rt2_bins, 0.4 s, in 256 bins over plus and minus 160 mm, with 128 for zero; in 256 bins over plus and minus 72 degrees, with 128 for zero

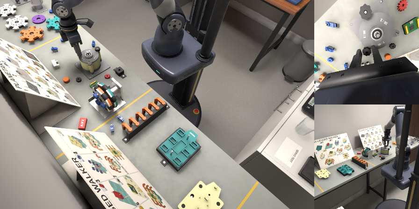R 463 -162 958, 0 0 -100, 11 99 0, 32. Base. Camera 627 628 1669, -35 -41 -84, -81 58 6

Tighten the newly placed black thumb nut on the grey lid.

0 128 129 129 128 128 166 182 128 128 128
